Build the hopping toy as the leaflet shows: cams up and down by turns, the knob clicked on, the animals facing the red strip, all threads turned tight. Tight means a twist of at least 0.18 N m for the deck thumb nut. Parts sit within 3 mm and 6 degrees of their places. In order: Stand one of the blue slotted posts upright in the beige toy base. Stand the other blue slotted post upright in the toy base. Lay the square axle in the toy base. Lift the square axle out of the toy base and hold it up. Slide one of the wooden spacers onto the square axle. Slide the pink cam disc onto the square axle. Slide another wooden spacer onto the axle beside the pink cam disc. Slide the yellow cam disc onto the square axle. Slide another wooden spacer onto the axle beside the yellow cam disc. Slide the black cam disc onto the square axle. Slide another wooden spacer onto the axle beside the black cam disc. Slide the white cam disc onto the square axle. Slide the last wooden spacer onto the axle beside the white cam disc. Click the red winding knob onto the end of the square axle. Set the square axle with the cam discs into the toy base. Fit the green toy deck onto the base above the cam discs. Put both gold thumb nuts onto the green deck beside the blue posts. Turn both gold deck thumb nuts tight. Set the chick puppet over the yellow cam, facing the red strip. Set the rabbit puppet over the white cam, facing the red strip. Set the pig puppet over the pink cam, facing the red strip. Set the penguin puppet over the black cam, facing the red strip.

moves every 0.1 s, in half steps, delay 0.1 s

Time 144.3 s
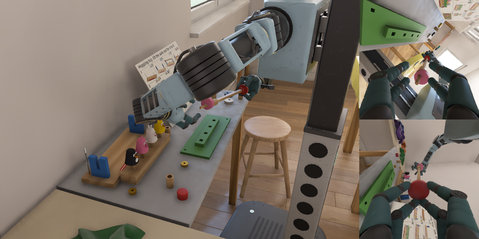C528 R560620541439486422507401512028t519477630i519521629m481505630r481496631e627564610 L503613479559542569465436569033t518525631i519475631m481475631r481525631e510547390

Ri504452460 L465548583394454498500t500501500i500498500e425498570
Ri504452460 L470546586398446505500i500499500e413490596
Ri504452460 L473546587402440512500
Ri504452460 L471546588406434520500
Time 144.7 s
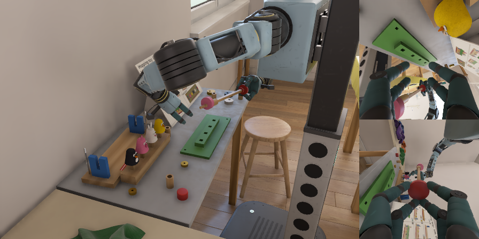C528 R560620541439486422507401512028t519477630i519521629m481505630r481496631e627564610 L496623492545578544443487581036t518526631i519474631m481474631r481526631e497548401

Ri504452460 L466548587412428526500
Ri504452460 L464550585416424534500
Ri504452460 L460550580423422540500
Ri504452460 L459548574431426546500
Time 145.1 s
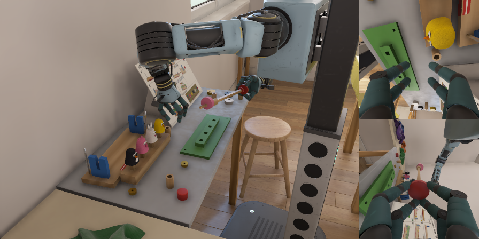C528 R560620542439486422507401512028t519477630i519521629m481505630r481496631e627564610 L489632507521597509414514549035t518526631i519474631m481474631r481526631e483544430

Ri504452460 L468540560447438542500e512502672
Ri504452460 L478528543463456534500
Ri504452460 L489516521479474522500
Ri504452460
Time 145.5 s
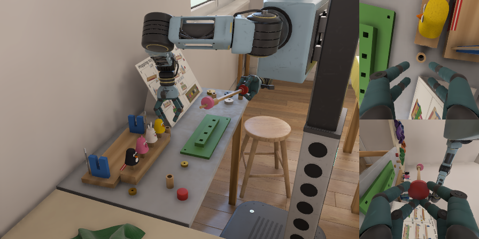C528 R560620542439486422507401512028t519477630i519521629m481505630r481496631e627564610 L483639517500598482401502514036t518526631i519474631m481474631r481526631e483543460

Ri504452460
Ri504452460
Ri504452460
Ri504452460
Ri504452460
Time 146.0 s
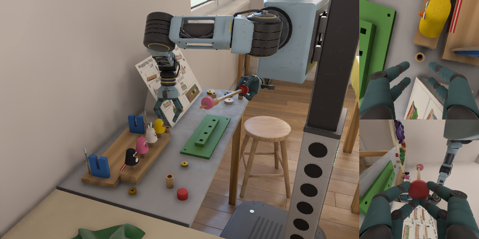C528 R560620542439486422507401512028t519477630i519521629m481505630r481496631e628564610 L482640517497598479401500511036t518526631i519474631m481474631r481526631e484544465

Ri504452460
Ri504452460
Ri504452460
Ri504452460
Ri504452460
Ri504452460
Ri504452460 L499500496
Ri504452460
Ri504452460
